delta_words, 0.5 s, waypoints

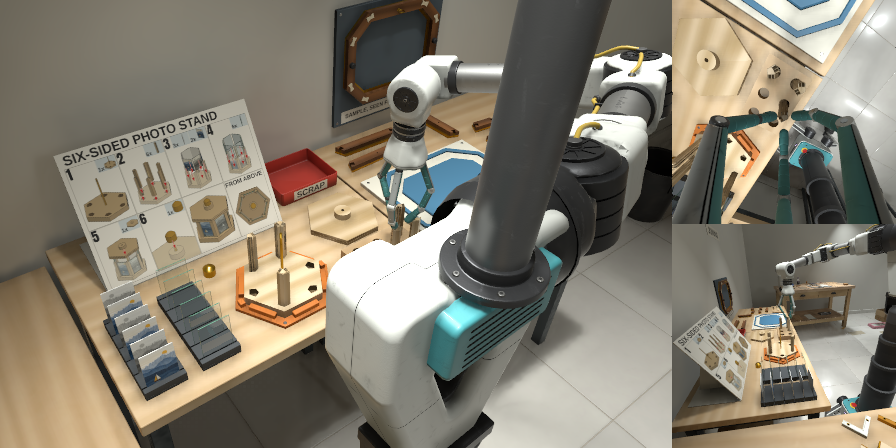R 151 800 973, 0 100 -1, 59 -1 -81, 25, tips 0 -19 199, 17 10 199, -16 9 199. Camera 937, 2 64 77, 100 -3 0

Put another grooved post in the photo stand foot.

R down 30 away 1 cw 1 close 1t500500500i500499500m500499500
